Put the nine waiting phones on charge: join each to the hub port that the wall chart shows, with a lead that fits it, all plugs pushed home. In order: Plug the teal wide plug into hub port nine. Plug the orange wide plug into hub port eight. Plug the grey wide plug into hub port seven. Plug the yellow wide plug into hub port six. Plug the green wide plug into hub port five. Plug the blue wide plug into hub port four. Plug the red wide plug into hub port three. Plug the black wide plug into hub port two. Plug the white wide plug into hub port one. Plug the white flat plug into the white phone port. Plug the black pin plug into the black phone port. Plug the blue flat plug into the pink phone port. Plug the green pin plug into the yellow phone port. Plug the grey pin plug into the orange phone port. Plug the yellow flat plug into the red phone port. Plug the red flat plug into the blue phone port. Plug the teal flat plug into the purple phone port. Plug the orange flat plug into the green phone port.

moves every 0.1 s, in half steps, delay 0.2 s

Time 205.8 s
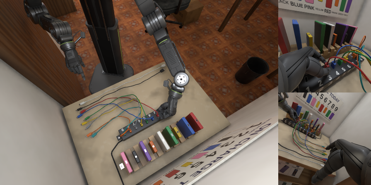C564 R431652352520595478523474406060t513489603i513588604m505536563r491533556l482533550e365635435 L521673302429568479470498595004t513471604i514448605m505462553r491464547l481465543e516617396

hold
hold
L497502505500486500500t502480492i503520491
L496502507500476500500t503470485i505530484e504520545
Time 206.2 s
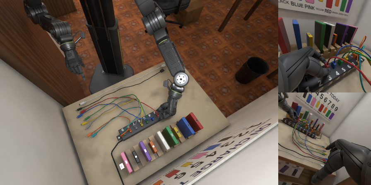C564 R431653352520595478523474406060t513489603i513588604m505536563r491533556l482533550e365635435 L521673302429568479470498595004t513471604i514448605m505462553r491464547l481465543e516617396

L494506508500476500500t504468483i506531482
L491508507
L493512506498494499500
L495514505495498497500
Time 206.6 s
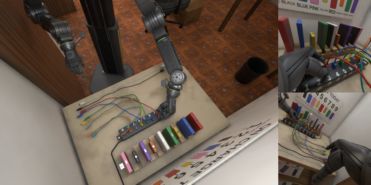C564 R431653352520595478523474406060t513489603i513588604m505536563r491533556l482533550e365635435 L521673302432568471460498592003t514470604i513448605m505462553r491464547l481465543e517620401

L497516505498500499500
L497518505504500501500t501470484
L497516503509500504500
L496514501511500503500
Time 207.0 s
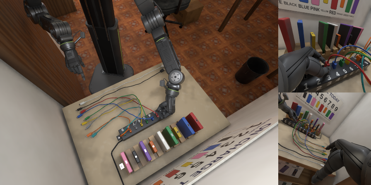C564 R431653352520595478523474406060t513489603i513588604m505536563r491533556l482533550e365635435 L521674302433568469459501591002t516469603i513447605m505462553r491464547l481465543e516621402

L494506502504500501500
L493504506499500498500
L493504506t499471485
L495504505498500499500
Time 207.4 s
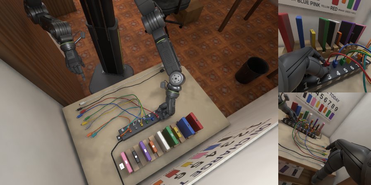C564 R431653352520595478523474406060t513489603i513588604m505536563r491533556l482533550e365635435 L521675302432568472459497591002t516469603i513448605m505462553r491464547l481465543e516620400

hold
hold
hold
hold
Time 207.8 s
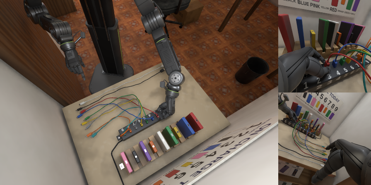C564 R431653352520595478523474406060t513489603i513588604m505536563r491533556l482533550e365635435 L521676302433568471459499591002t516469604i513448605m505462553r491464547l481465543e516620401

Lt498471485i506532481
Lt498474487i506530484
L495500504t496479491i504526488
L495498504t497486495i503517493
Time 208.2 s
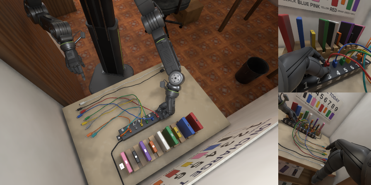C564 R431653352520596478523474406060t513489603i513588604m505536563r491533556l482533550e365635435 L521676302433568471459499591002t515470604i513448605m505462553r491464547l481465543e516620401

Lt499496499i500505499
Lt501500500i499499500
Lt501500499i499498500
Lt501501499i500498500
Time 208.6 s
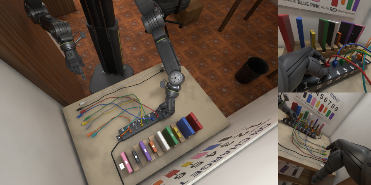C564 R431653352520596478523474406060t513489603i513588604m505536563r491533556l482533550e365635435 L521675302433568471459498591005t514471604i514447605m505462553r491464547l481465543e516620401

L497498503i500499500
L499494502501500498500t500501500
L499486502506498486500
L498476501511496474500
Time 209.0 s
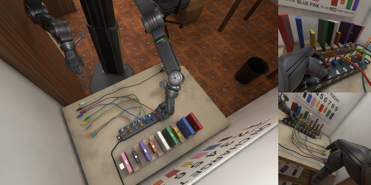C564 R431653352520596478523474406060t513489603i513588604m505536563r491533556l482533550e365635435 L520676302433568471459498591007t515472603i513444605m505462553r491464547l481465543e516620402

L494470502515494465500t500501500
L494468502516494460500t499503500i500501500m500501503r500500501l500500501
L494468500518494460500
L496470499516494462500m500500505r500503503l500500502
